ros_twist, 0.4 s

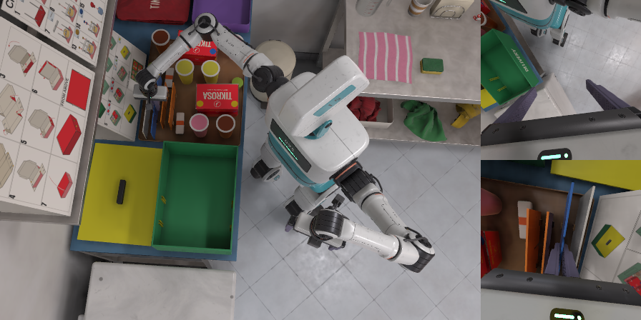R 383 -546 57, 1 0 -100, 76 -64 1, 8. L 298 273 494, 0 0 -100, -50 87 0, 128. Base. Camera 594 260 1836, -19 -22 -96, -80 60 3

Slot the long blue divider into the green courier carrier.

right_twist: {linear: {x: 0.000, y: 0.000, z: 0.030}, angular: {x: 0.00, y: 0.00, z: 0.00}}
right_gripper: {position: 0.000}
left_twist: {linear: {x: 0.000, y: 0.000, z: 0.000}, angular: {x: 0.00, y: 0.00, z: 0.00}}
left_gripper: {position: 0.128}
cmd_vel: {linear: {x: 0.000, y: 0.000}, angular: {z: 0.000}}
